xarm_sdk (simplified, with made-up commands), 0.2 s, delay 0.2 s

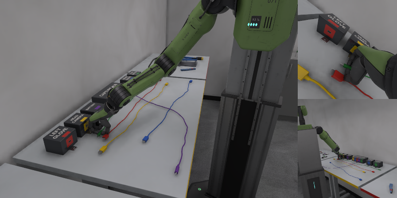R 418 -519 -4, 0 0 -100, 27 -96 0, 3, tips 16 32 107, 18 57 107, 6 44 74, -10 40 66. Base. Camera 948 82 517, -77 -49 -41, -54 84 -1
arm.set_servo_cartesian([417.6, -518.8, -4.4, 180.0, -0.1, 15.6])
arm.set_gripper_position(27)
arm.move_thumb(15.9, 32.4, 106.6)
arm.move_index(18.5, 57.2, 107.4)
arm.move_middle(6.2, 43.7, 74.1)
arm.move_ring(-10.2, 40.1, 66.3)
base.move(0.0, 0.0, 0.0)

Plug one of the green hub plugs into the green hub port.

arm.set_servo_cartesian([415.2, -520.9, -6.6, 180.0, 0.1, 15.4])
arm.set_gripper_position(0)
arm.move_thumb(19.8, 53.0, 94.8)
arm.move_index(22.9, 38.5, 95.8)
arm.move_middle(6.3, 43.7, 71.1)
arm.move_ring(-10.2, 40.1, 63.3)
base.move(0.1, 0.0, 0.0)
